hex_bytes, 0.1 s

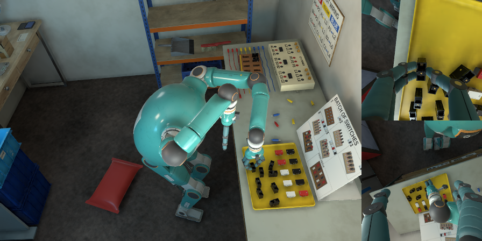R 81 1035 844, 0 100 0, 29 0 96, 126, tips 0 -75 146, 12 74 147, -12 74 147. L 206 1332 865, 0 100 0, 98 0 18, 15, tips 0 15 145, 12 -16 146, -12 -16 146. Base. Camera 2188, -9 74 67, 99 12 0

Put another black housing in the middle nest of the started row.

8008008008008008000008008008008008008008008008008007FF7B3800800800FF48007F47F7800800800800800800800800800
